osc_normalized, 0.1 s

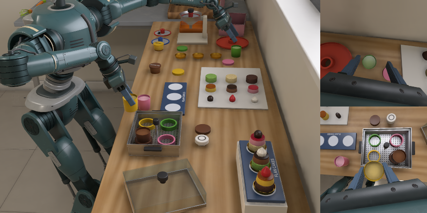R 390 -140 146, 35 24 -90, 57 -82 0, 51. L 540 666 108, 57 11 -81, 19 -98 1, 74. Base. Camera 1038 -1208 838, -38 77 -51, 90 43 -4

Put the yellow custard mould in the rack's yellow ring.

[0.000, 0.000, 0.000, 0.000, 0.000, 0.000, 0.18, 0.000, 0.000, 0.000, 0.000, 0.000, 0.000, -0.35, 0.000, 0.000, 0.000]
